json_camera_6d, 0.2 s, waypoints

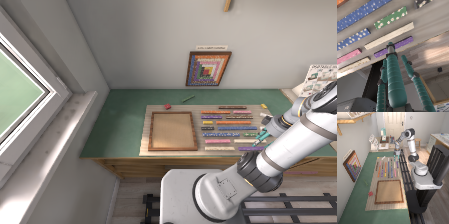R 515 175 672, 0 64 77, 95 -24 20, 57. Base. Head 0 50. Camera 1519, 0 -64 -77
{"arm": {"position": [0.515, 0.175, 0.672], "rotation": [-0.317, -0.728, 0.608, 0.949, -0.242, 0.204], "gripper": 0.057}, "base": [0.000, 0.000, 0.000], "head": [0.001, 0.881]}

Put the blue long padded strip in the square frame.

{"arm": {"position": [0.493, 0.132, 0.714], "rotation": [-0.405, -0.709, 0.577, 0.914, -0.307, 0.264], "gripper": 0.048}, "base": [0.000, 0.000, 0.000], "head": [0.000, 0.881]}
